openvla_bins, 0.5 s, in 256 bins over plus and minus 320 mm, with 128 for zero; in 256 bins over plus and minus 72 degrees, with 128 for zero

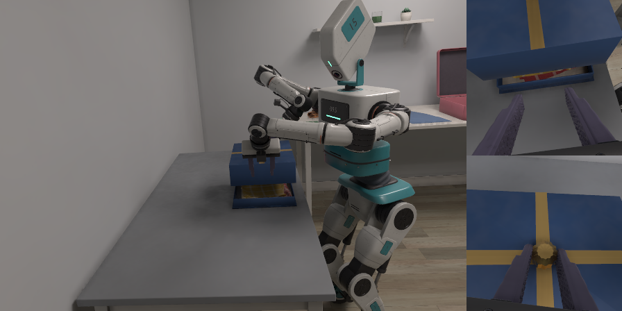R 130 -34 1563, -61 71 37, 21 -30 93, 35. L 109 62 1337, 10 61 79, 100 -6 -8, 60. Base. Camera 648, -8 -95 -29

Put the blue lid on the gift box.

130 148 134 128 128 128 50 128 128 128 128 128 128 120 128 128 128
